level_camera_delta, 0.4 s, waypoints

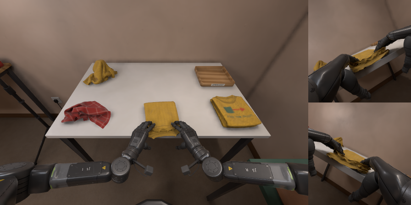R 106 583 334, -41 74 54, -14 -63 76, 96, tips 15 -12 123, 22 106 124, 4 106 125, -12 107 122, -28 105 102. L -15 584 333, 41 74 54, -13 63 -76, 96, tips 15 12 123, 21 -104 125, 4 -107 126, -13 -107 122, -28 -103 103. Base. Head 0 42. Camera 1349, 0 72 70, 100 0 0

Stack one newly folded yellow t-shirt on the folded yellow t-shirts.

R499508493517500503500t500500500i500499500m499499500r500500500l500499500 L501508492516500497500t500500500i500499499m500502500r500502501l500498500 B500500500 E499500
